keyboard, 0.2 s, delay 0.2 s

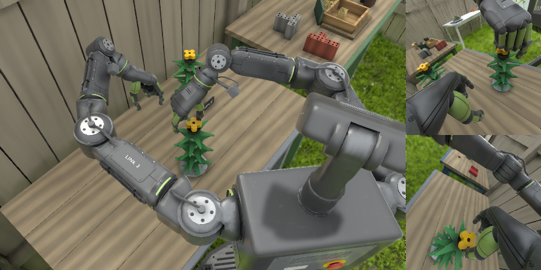R -27 724 580, 0 100 -1, -85 -1 -53, 42, tips 12 7 124, 15 83 125, 6 44 74, -10 40 66, -21 39 59. L -155 762 695, 12 94 -33, -94 -1 -35, 38, tips 15 -10 124, 15 -84 126, 6 -43 74, -10 -40 66, -21 -39 59. Base. Camera 1730, 2 80 60, 100 -2 0

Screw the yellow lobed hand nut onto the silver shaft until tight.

R> d3 w2 q1 x32 thumb 0 1 0 middle 0 0 -2 ring 0 0 -2 little 1 1 -1 L> x1
